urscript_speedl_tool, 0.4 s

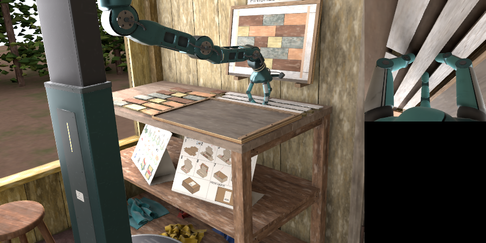R 333 435 1644, 0 100 0, -76 0 -66, 50, tips 0 -34 153, 29 17 152, -29 17 152. Base. Camera 452, -2 29 96, 100 8 0

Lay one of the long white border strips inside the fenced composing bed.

speedl(in_tool([0.000, 0.000, -0.017, 0.00, 0.00, 0.00]), a=5)
rq_move(200)
set_thumb([0.000, 0.006, 0.000])
set_index([-0.006, -0.002, 0.000])
set_middle([0.007, -0.002, 0.000])
set_base([0.000, 0.000, 0.000])
